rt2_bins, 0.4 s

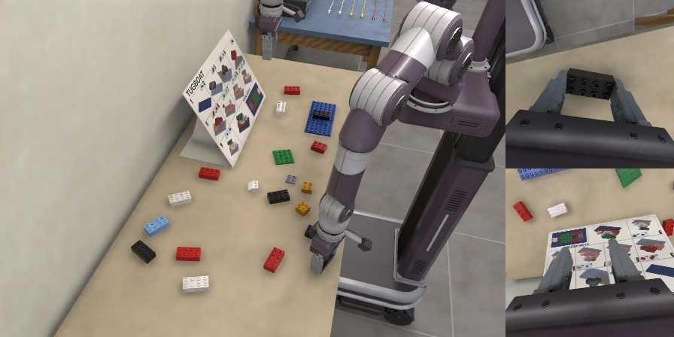R 509 -47 307, 0 0 -100, 0 100 0, 54. L 220 470 21, -1 -1 -100, 40 91 -1, 62. Base. Camera 261 1095 954, 17 -68 -71, -96 -27 2

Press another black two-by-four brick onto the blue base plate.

0 128 128 128 128 128 128 109 128 128 134 128 128 128 115 128 128 128
